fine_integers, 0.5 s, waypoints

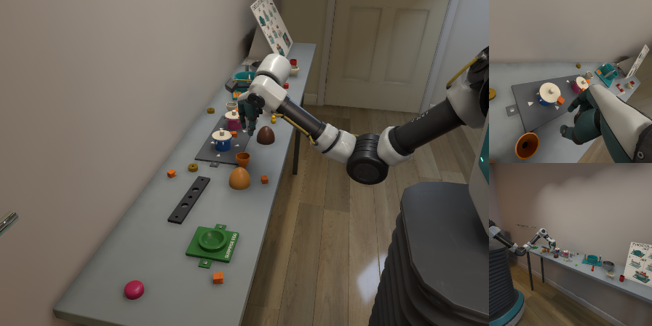R 550 -408 889, 3 2 -100, 59 -81 0, 17, tips 15 24 125, 15 69 126, 6 44 74, -10 40 66, -22 39 59. Base. Camera 339 543 1403, 19 -82 -55, -97 -22 0
55046,-40766,88899,-29761,-9760,-601,1708,1480,2414,12474,1518,6861,12560,629,4383,7434,-982,4025,6577,-2153,3915,5941,0,0,0

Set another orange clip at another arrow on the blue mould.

50367,-35557,88096,-26428,-18201,1633,1733,1496,2395,12473,1451,6914,12602,615,4334,7453,-985,4024,6581,-2133,3925,5944,5,9,2
